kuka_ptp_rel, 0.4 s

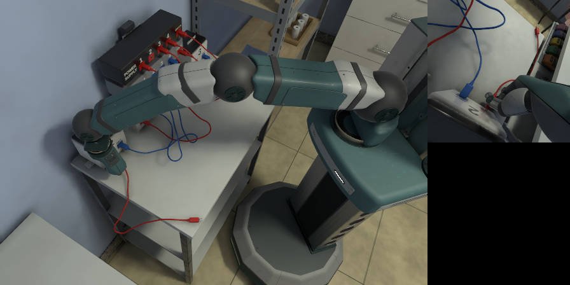R joints 14 74 47 59 -138, 708 -193 34, 34 -50 -80, -44 66 -61, 0, tips 45 54 113, 21 46 120, 6 40 64. Torso joints 714. Base. Camera 575 334 841, -20 -53 -82, -96 29 5

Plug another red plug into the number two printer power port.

PTP_REL {A1 0.43, A2 2.60, A3 -4.94, A4 2.37, A5 -0.43}
